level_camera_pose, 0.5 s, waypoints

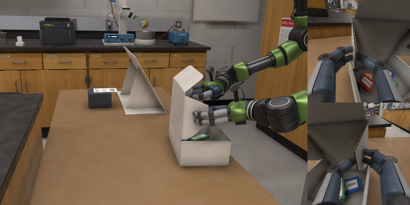R 127 298 1060, -91 21 -37, -37 0 93, 2, tips 0 -2 142, 12 17 146, -12 15 145. L 145 298 865, -95 22 23, 24 0 97, 0, tips 0 -4 141, 12 -21 146, -12 -20 145. Base. Camera 464, 1 29 96, 100 -3 0
R532574515409521463463500593002t500500500i500500500m500500500 L536574466405522523524500597000t500500500i500500500m500500500 B500500500

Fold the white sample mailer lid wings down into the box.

R532575515410521463462500593000t500508496i500488496m500491497 L535575469403521511511500599000t500494497i500511497m500509498
